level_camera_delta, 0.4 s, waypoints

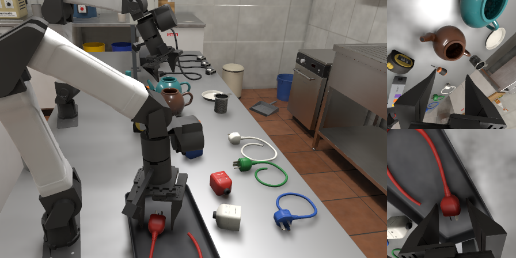R -61 483 473, 5 100 -1, -99 5 10, 62. L -91 341 1041, 42 91 4, 75 -38 55, 66. Camera 507, 2 47 88, 100 -3 0

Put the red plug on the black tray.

R515423507505500485499 L500500500
